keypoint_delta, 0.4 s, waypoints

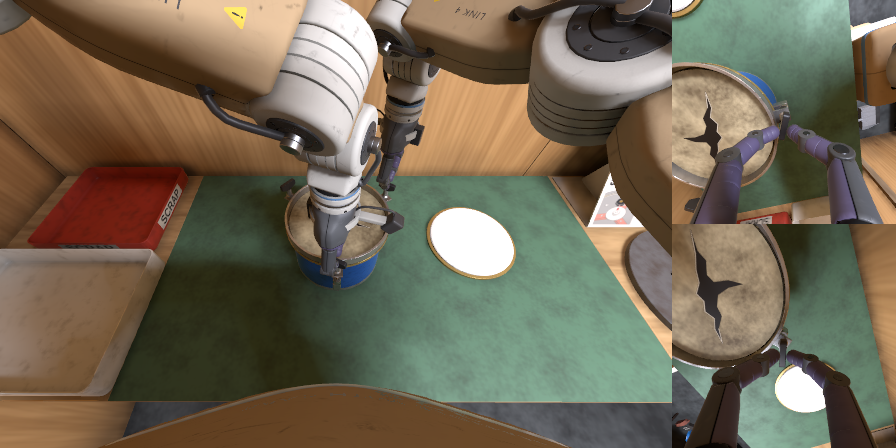R 108 388 401, 0 100 0, 47 0 88, 7, tips 0 -13 146, 0 11 146. L -1 387 218, 0 100 0, -24 0 -97, 8, tips 0 12 146, 0 -13 146. Base. Head 0 53. Camera 580, 0 80 59, 100 0 0

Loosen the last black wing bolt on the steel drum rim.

R502510499496500491505500508t500496499i500506500 L503511499499501492501501507t500505500i500497500 B500500500 E501500
